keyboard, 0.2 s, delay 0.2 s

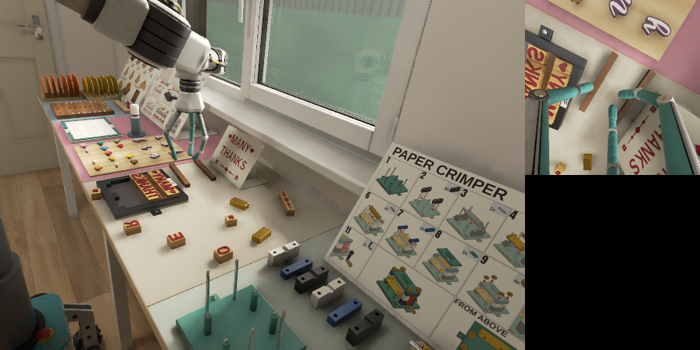R -192 430 974, -1 100 -1, 84 2 54, 41, tips 0 -45 199, 15 10 199, -15 9 199. Base. Camera 495, 4 44 90, 100 -9 0

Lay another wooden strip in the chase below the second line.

> d4 f9 w2 x1
